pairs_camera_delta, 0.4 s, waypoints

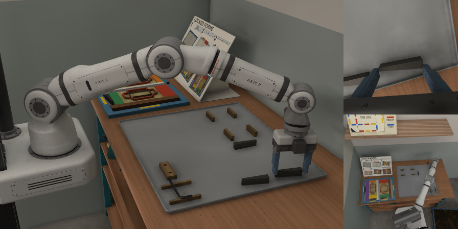R 343 158 1188, 0 90 43, 100 -3 8, 79. Base. Camera 692, -1 -90 -43

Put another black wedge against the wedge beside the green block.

position x=-25 y=-62 z=-5 rotation rx=+0.0 ry=+6.0 rz=+2.9 grip=-6
